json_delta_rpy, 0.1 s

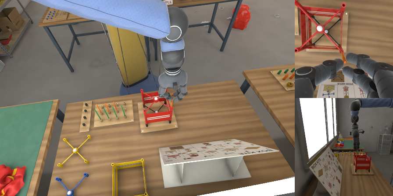R 779 -199 282, -3 11 -99, 42 90 9, 0, tips 0 -12 176, 15 13 178, -15 8 177. Base. Camera 1109 -499 869, -53 27 -80, 53 85 -7

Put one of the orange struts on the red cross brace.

{"arm": {"position": {"x": 0.1, "y": 0.0, "z": 5.9}, "grip": 0.08, "index": {"index_x": 0.0, "index_y": -0.9, "index_z": 0.0}, "middle": {"middle_x": 0.0, "middle_y": 1.4, "middle_z": 0.1}}}
